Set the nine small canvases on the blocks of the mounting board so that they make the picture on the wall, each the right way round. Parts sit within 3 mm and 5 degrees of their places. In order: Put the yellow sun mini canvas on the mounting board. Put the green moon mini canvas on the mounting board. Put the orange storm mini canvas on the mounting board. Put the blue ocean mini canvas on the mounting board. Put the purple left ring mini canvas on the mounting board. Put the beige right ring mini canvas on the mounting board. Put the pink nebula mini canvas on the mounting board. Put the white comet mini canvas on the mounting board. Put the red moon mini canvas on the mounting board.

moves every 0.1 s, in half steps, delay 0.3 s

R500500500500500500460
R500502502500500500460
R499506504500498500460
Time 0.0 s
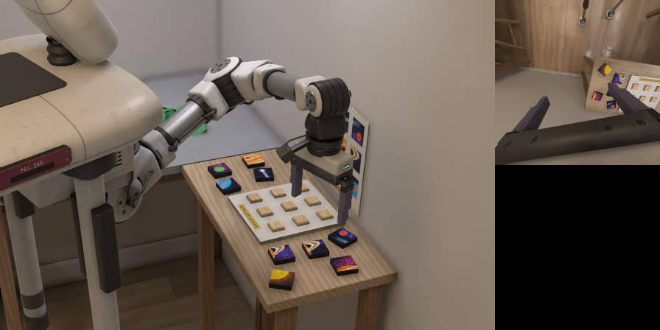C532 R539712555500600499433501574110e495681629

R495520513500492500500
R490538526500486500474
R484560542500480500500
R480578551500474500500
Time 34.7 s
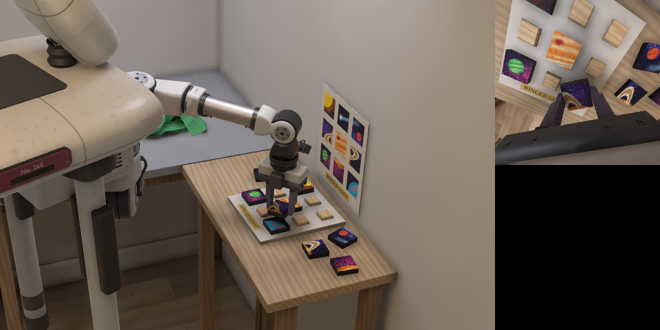C532 R527772644499600500592500462047e439703659

R501514578502442500500
R502512548500464500500
R501510525500480498500
R500504508
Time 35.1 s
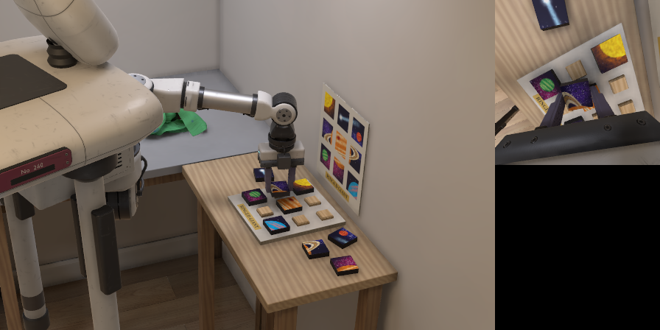C532 R527773668500600500598500521047e438705659

hold
hold
R500506502
R500512502
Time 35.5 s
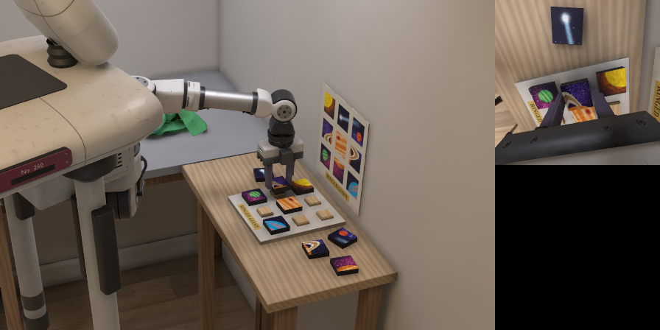C532 R527775675501600500592500539047e439706659

R500518502
R502520502
R502518502
R500512500500500500510
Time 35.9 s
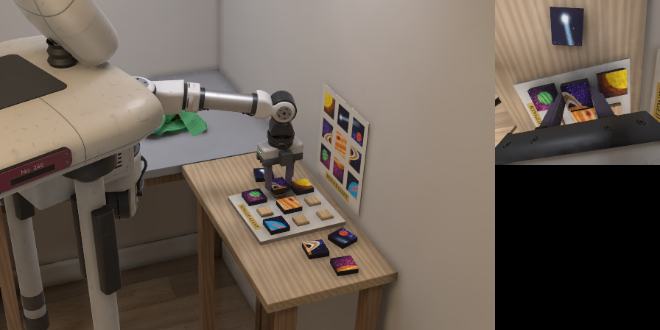C532 R527777675500600500592500538047e439707659

R500506500
R500506500
hold
hold
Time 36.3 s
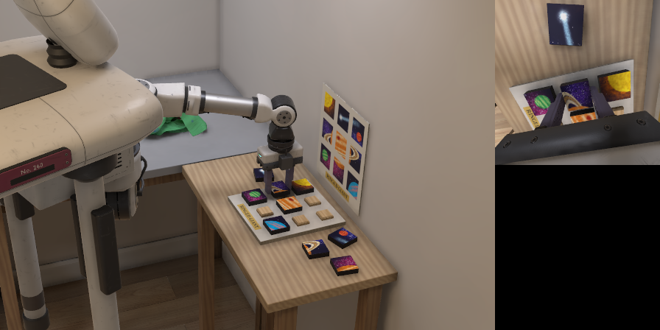C532 R527779675500600500592500538047e439708659

hold
hold
hold
R500492500
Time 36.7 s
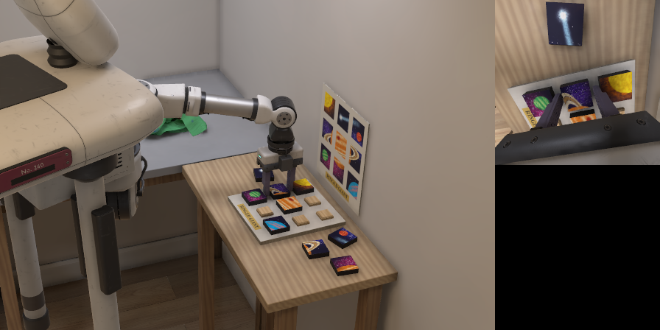C532 R527780675500600500592500538057e439708659

R500484500500500500512
R500474498500502500500
R504470493500506500500
R510470476500520500500
R516476454500538502500
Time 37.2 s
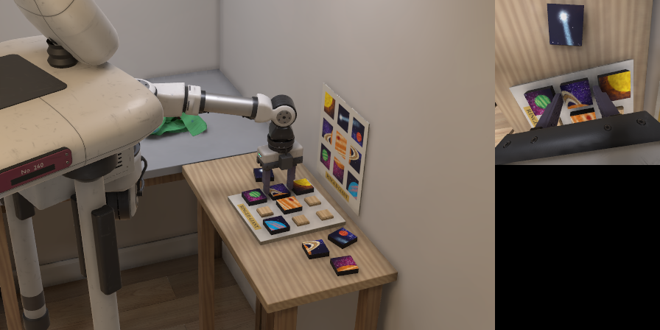C532 R527779675500600500592500538057e439708659

R525486428500560502500
R531496409500576500500
R536500395500588500500
R537500389498594500500
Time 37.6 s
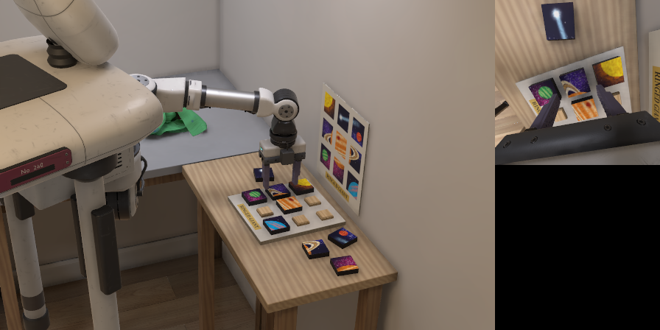C532 R528773671500600500597500525069e440705659

R538500388498596502500
R538502388500594502500
R540506388500592500500e562514489
R538510394498590500500
